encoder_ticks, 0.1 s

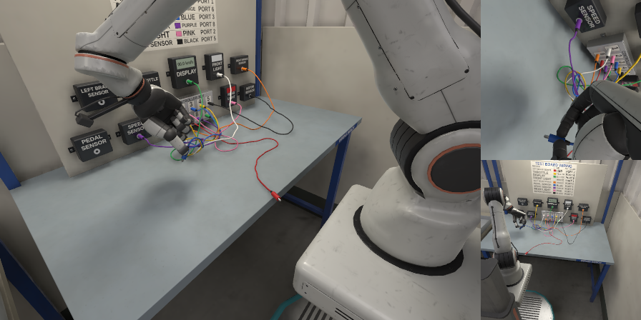R joints -23 29 92 -61 89 29, 568 92 109, -53 -32 -78, 79 -53 -31, 0, tips 24 51 155, 27 77 157, 10 65 89, -14 62 79, -32 60 72. Torso joints 487. Base. Camera 89 422 422, 56 -64 -52, -76 -65 -2
1784,2379,3096,1356,3056,2380,0,24,51,155,27,77,157,10,65,89,-14,62,79,-32,60,72,487,0,0,2048

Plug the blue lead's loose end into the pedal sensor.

1761,2349,3145,1321,3013,2606,1,27,71,144,30,59,146,10,64,88,-15,62,79,-31,60,72,487,0,0,2048
